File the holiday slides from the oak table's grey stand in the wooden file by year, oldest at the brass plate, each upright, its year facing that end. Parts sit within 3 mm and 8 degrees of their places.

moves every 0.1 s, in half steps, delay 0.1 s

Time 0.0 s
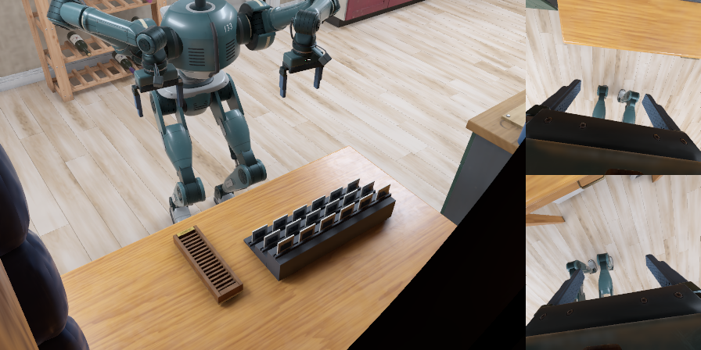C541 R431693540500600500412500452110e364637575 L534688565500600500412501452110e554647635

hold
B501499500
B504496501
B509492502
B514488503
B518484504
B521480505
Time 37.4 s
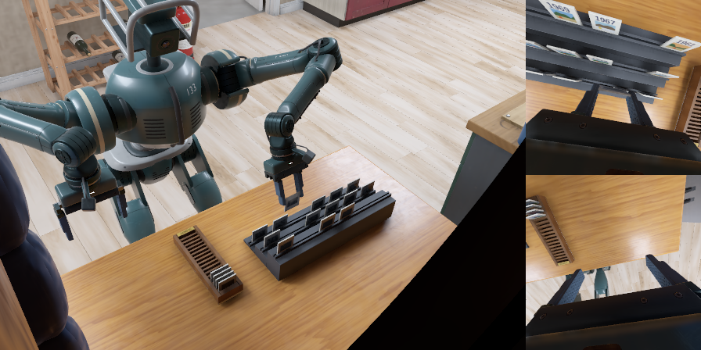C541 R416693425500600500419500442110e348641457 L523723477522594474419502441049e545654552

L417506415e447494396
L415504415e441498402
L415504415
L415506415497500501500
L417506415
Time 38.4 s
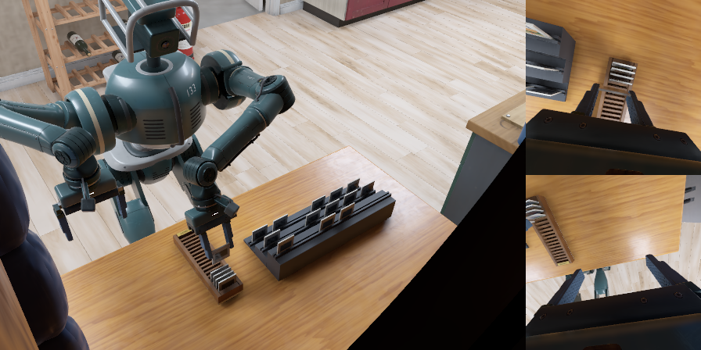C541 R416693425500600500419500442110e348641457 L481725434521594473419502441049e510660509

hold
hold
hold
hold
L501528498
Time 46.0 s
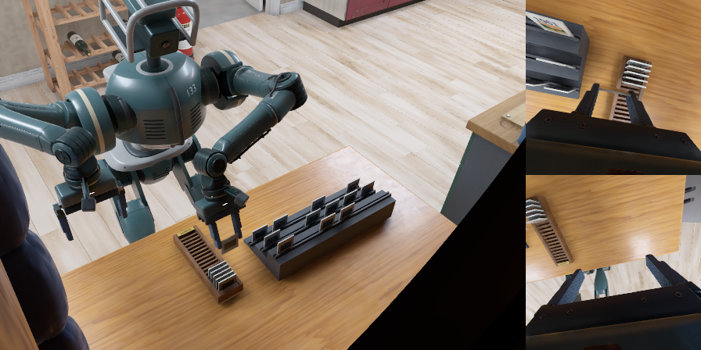C541 R416693425500600500419500442110e348641457 L483725440521594473420501441049e515661512

L479498478
hold
L503500499
hold
hold
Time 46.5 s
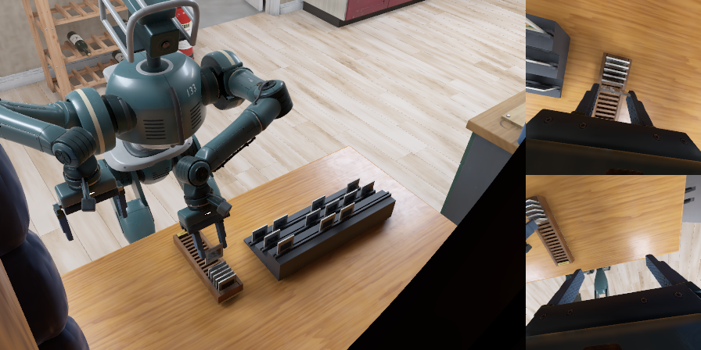C541 R416693425500600500419500442110e348641457 L479725435521594472419501441049e512662510

hold
hold
L502500501
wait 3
L500528500
L498554499501500503500
L497554501
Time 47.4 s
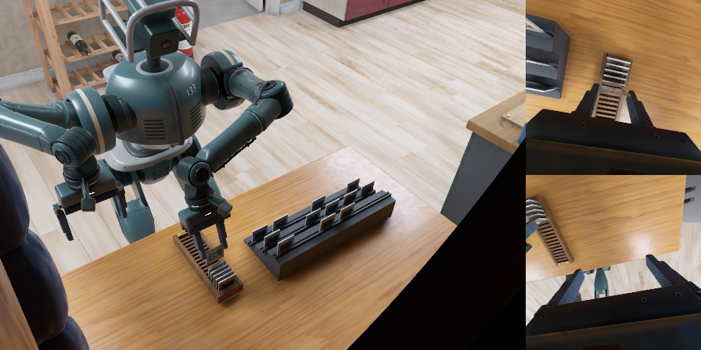C541 R416693425500600500419500442110e348641457 L479729436521594473419501441049e512665509

L500540500
L498528499
L500522500
L500516500
L500510500
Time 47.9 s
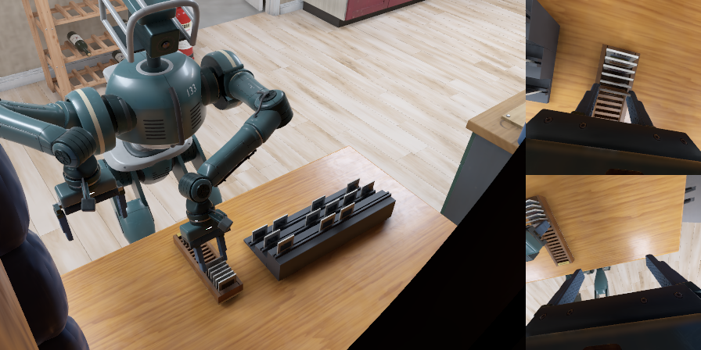C541 R416693425500600500419500442110e348641457 L479738435520594473419501441049e512669508

L500504500
hold
hold
L500502500500500500510
hold
hold
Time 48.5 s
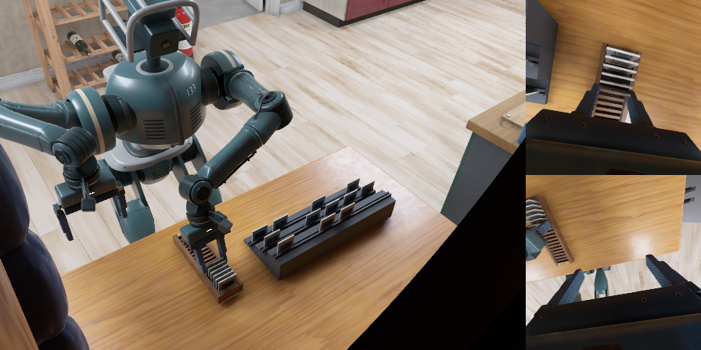C541 R416693425500600500419500442110e348641457 L479739436521594473419501441056e512669508

hold
L500486500
L500464500
L520458520e520464520
L552468551e559462545
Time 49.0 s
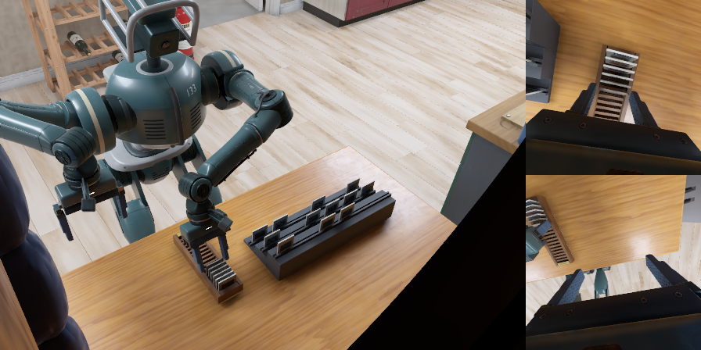C541 R416693425500600500419500442110e348641457 L479734436520594473419500441059e514665510

L579484574e583470565
L586498584
L585504585
L587504586
L590506588
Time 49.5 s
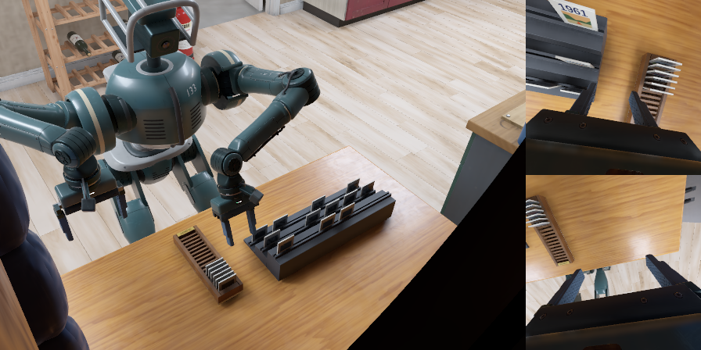C541 R416693425501600500419500442110e348641457 L500732457520594472419500441059e537660531

L588506587
L576506575
L558504558e530500570
L535504535
hold
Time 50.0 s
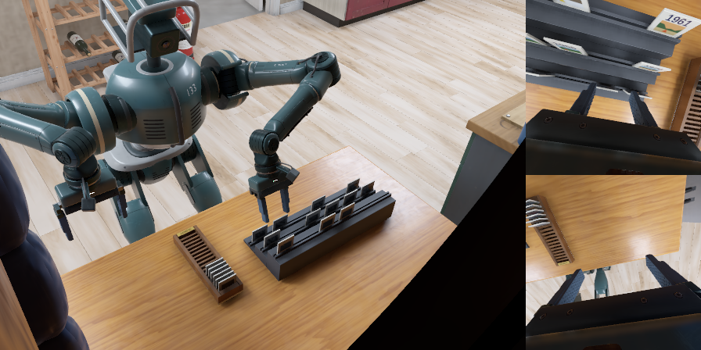C541 R416693425501600500419500442110e348641457 L520733477520594472419500441059e549661553

hold
L500500500
hold
L500510500
L501528498501500498500
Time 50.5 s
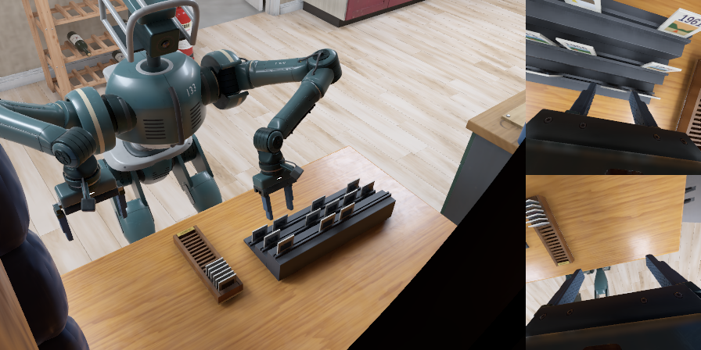C541 R416693425500600500419500442110e348641457 L521733478520594473419500441059e549661553

L501538498
L500534500
L500522500
L500510500
hold
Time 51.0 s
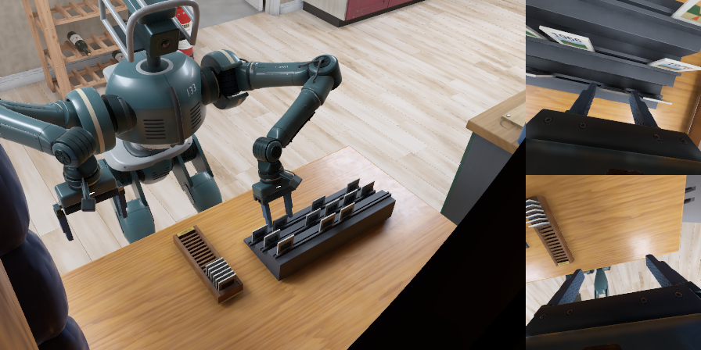C541 R416693425500600500419500442110e348641457 L521741477521594473419501441059e549665550

hold
hold
hold
L498500499
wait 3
L499500502498500499486
hold
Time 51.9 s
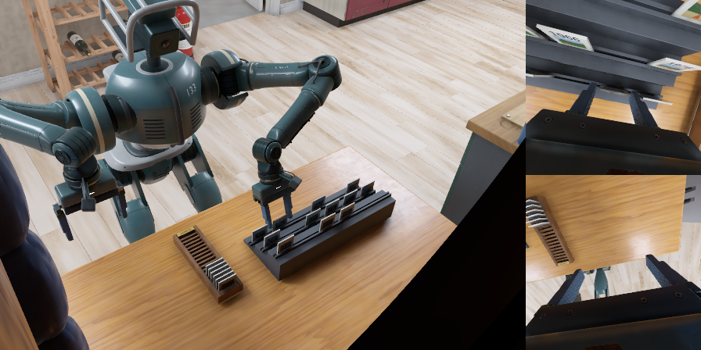C541 R416693425500600500419500442110e348641457 L521741477521594473419501441059e549665550

L500500500
hold
L500486500
L501460498500500500495
L494436493
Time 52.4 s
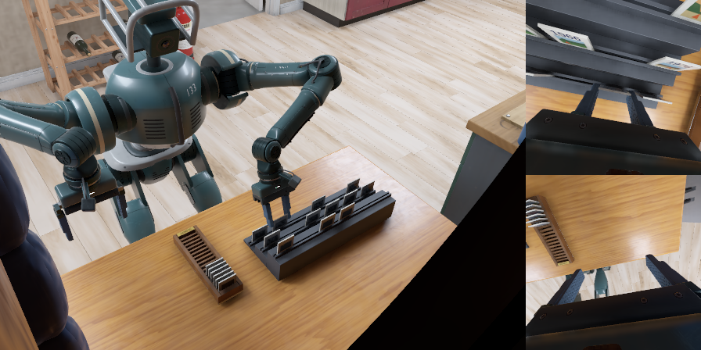C541 R416693425500600500419500442110e348641457 L520739478521594473419501441049e549663551

L480420485
L460432467e470460465
L435468443e457472429
L422492429e446488409
L417502426e441498406
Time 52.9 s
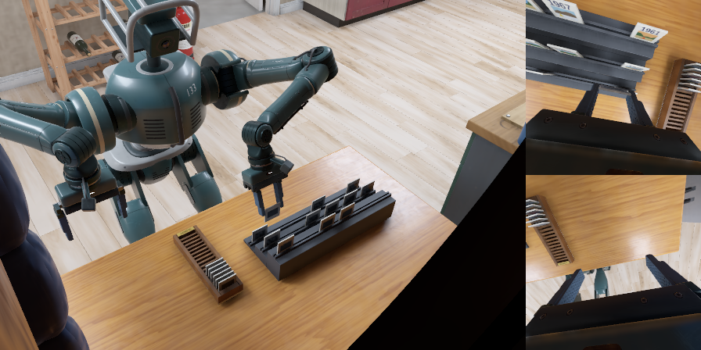C541 R416693425500600500419500442110e348641457 L510724468522594473419501441049e540655538

L417502426499500502500e436502413
L417504426
L419504425
L419504425
L430502436
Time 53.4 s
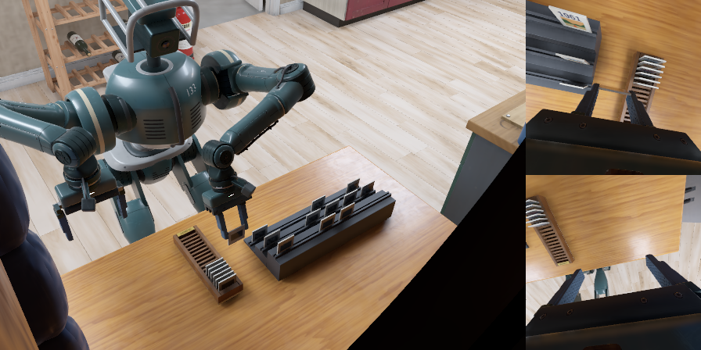C541 R416693425500600500419500442110e348641457 L487725447521594473419501441049e520658516

L448502453
L471500472
L488500488
hold
hold
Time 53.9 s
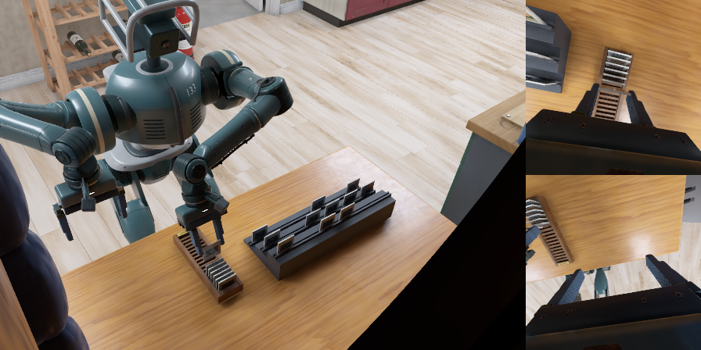C541 R416693425500600500419500442110e348641457 L477725438521594473419501441049e512660510

hold
hold
L500528500
L497554501
L497554501
L499538502
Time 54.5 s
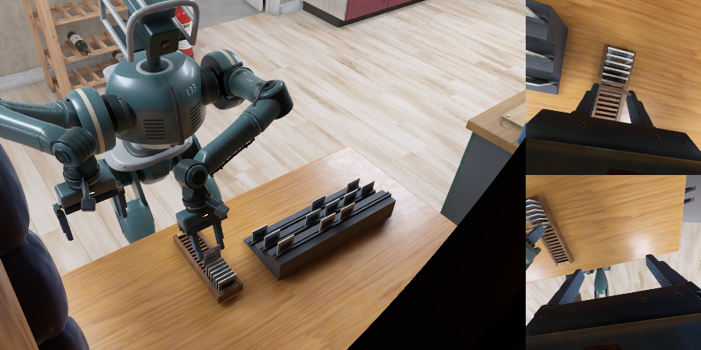C541 R416693425500600500419500442110e348641457 L477733438521594473419501441049e512664509

L502528501
L500522500
L500516500
L500508500
L500504500
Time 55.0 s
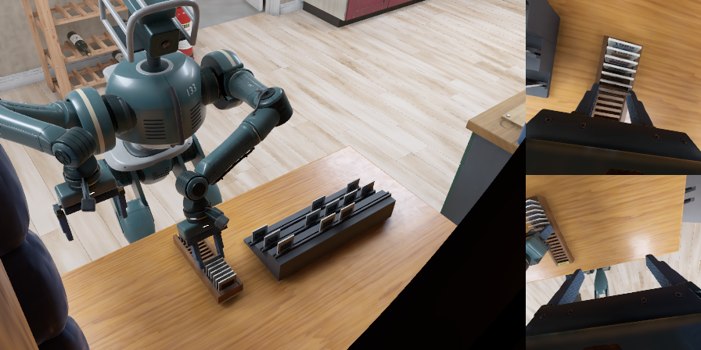C541 R416693425500600500419500442110e348641457 L477739438521594473419501441049e512667508

hold
hold
L500502500500500500510
hold
hold
hold
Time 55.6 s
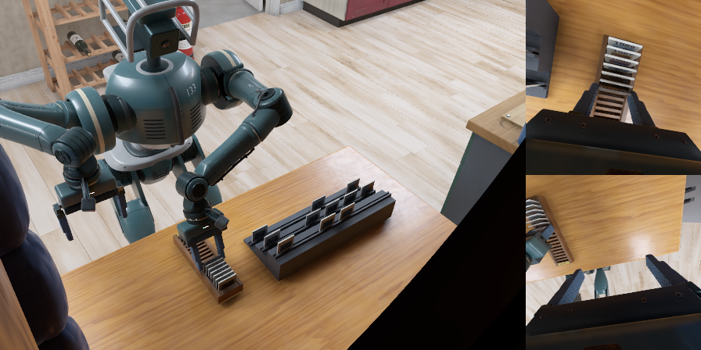C541 R416693425500600500419500442110e348641457 L477740438521594472419501441059e512667508

L500482500
L500454500
L524444510
L566460529
L595474542e573470558
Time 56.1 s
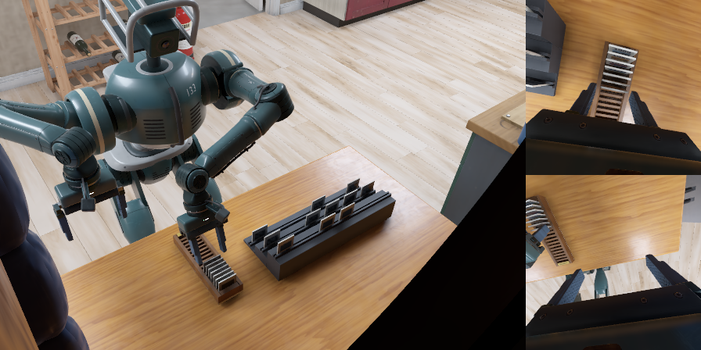C541 R416693425501600500419500442110e348641457 L481731440521594472419501441059e518662513

L600480546e572474564
L598482545501500498500e568486565
L598488545
L587492540
L563494530
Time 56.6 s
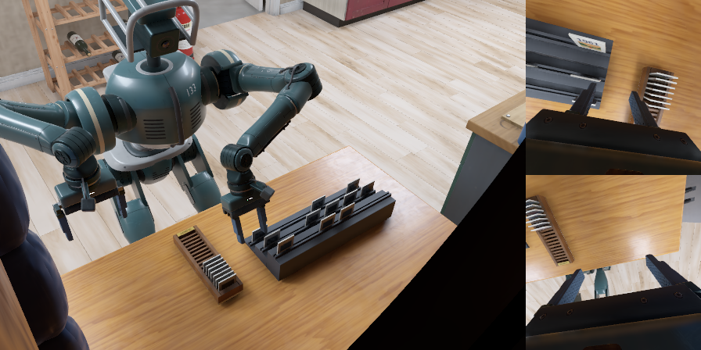C541 R416693425501600500419500442110e348641457 L508726453521594472419501441059e536658531

L538496517
hold
L504500502
hold
L500500500
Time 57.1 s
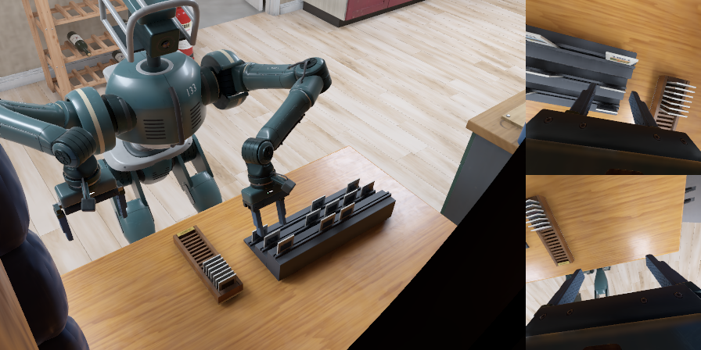C541 R416693425500600500419500442110e348641457 L515725456521594473419501441059e539659535

L498510499
L498530499
L499540502
L499536502
L500524500
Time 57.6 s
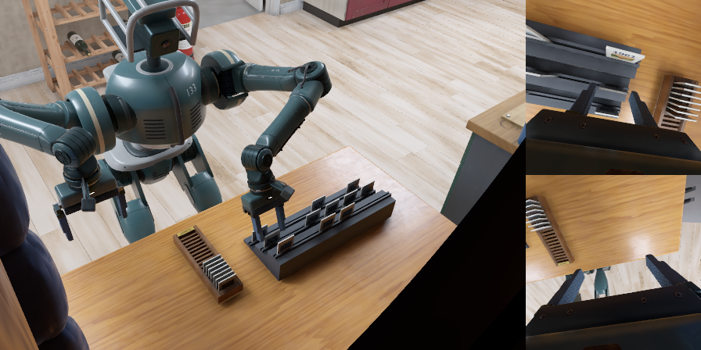C541 R416693425500600500419500442110e348641457 L515732456522594473419501441059e539662533

hold
hold
hold
L500500500500500500487
L500500500
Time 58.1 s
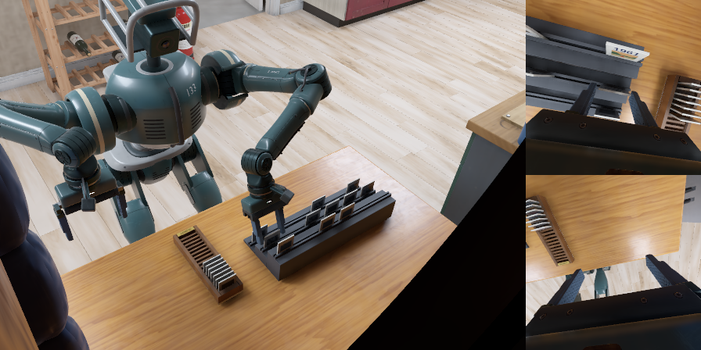C541 R416693425500600500419500442110e348641457 L515734456522594473419501441054e539662533

hold
L500500500500500500494
L500486500
L500462500
L480454487
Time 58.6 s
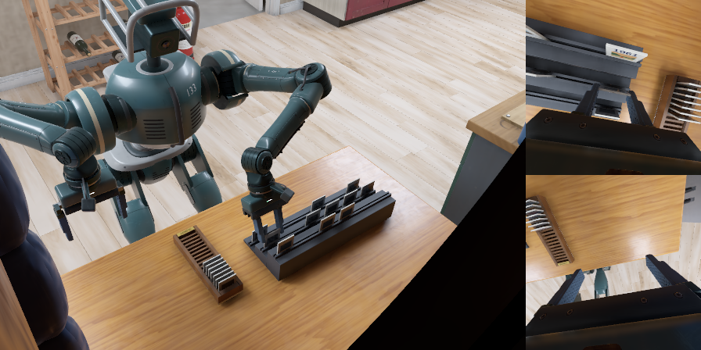C541 R416693425500600500419500442110e348641457 L514730456521594473419501441049e539661534

L441466461e457480455
L411482450e438486433
L397490457e432492435
L393492464e430496441
L393494466e426500444
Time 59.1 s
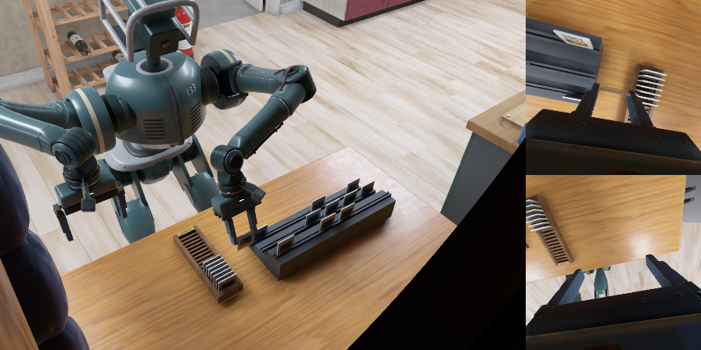C541 R416693425500600500419500442110e348641457 L491724445522594473419502441049e523658519

L405502472e433504453
L432508481
L461508489
L484504497
hold
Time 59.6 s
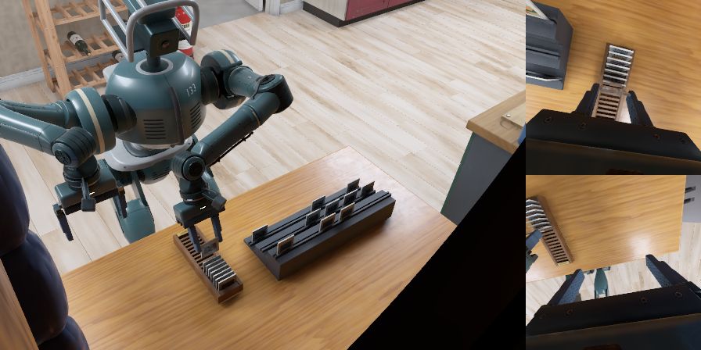C541 R416693425500600500419500442110e348641457 L475725440522594473419502441049e511659511

L500500500
hold
hold
L500528500
L500552500
L499552502
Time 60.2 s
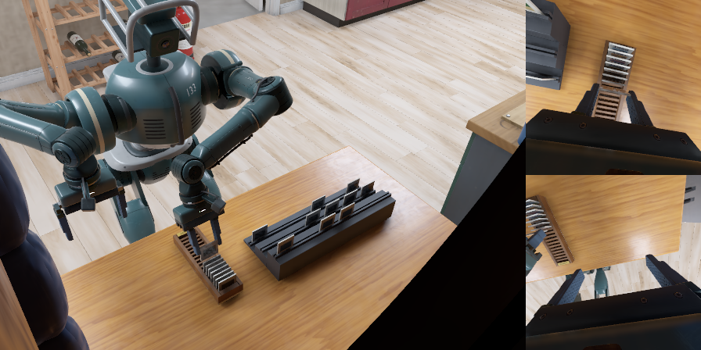C541 R416693425500600500419500442110e348641457 L475731440522594473419502441049e511662509

L499538502
L500528500
L500520500
L500516500
L500510500
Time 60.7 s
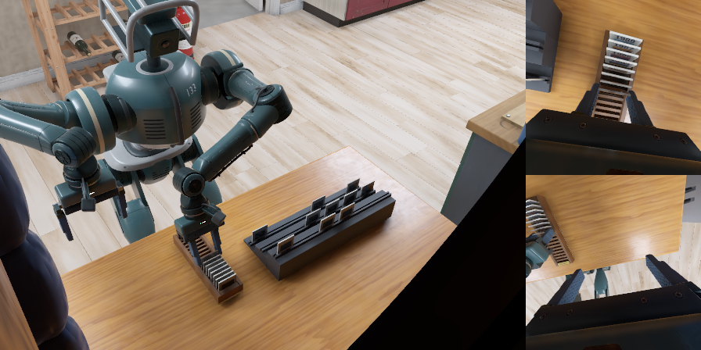C541 R416693425500600500419500442110e348641457 L475739440522594473419502441049e511665508

L500504500
hold
hold
L500502500500500500510
hold
hold
